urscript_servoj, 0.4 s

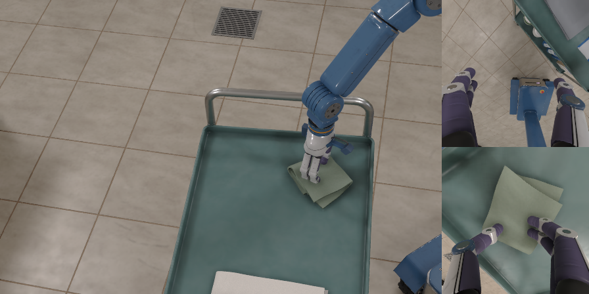R joints 139 14 90 -15 -47 -26, 579 -312 842, 1 0 -100, 90 44 1, 40, tips 0 -29 145, 12 28 147, -12 28 147. L joints 124 0 66 0 -57 90, 658 225 826, 0 0 -100, 0 -100 0, 126, tips 0 75 145, 12 -74 147, -12 -74 147. Torso joints 599. Camera 1274 558 2261, -29 -57 -77, -85 52 -7
servoj([2.4205, 0.2509, 1.5753, -0.2534, -0.8132, -0.4513]) # right
rq_move(174) # right
set_thumb([0.000, -0.029, 0.145]) # right
set_index([0.012, 0.028, 0.147]) # right
set_middle([-0.012, 0.028, 0.147]) # right
servoj([2.1635, 0.0000, 1.1541, 0.0002, -0.9943, 1.5706]) # left
rq_move(0) # left
set_thumb([0.000, 0.075, 0.145]) # left
set_index([0.012, -0.074, 0.147]) # left
set_middle([-0.012, -0.074, 0.147]) # left
set_torso([0.599])

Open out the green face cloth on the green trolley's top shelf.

servoj([2.4759, 0.2433, 1.5576, -0.2505, -0.8966, -0.4465]) # right
rq_move(172) # right
set_thumb([0.000, -0.030, 0.146]) # right
set_index([0.012, 0.029, 0.148]) # right
servoj([2.1627, -0.0004, 1.1524, 0.0002, -0.9950, 1.5709]) # left
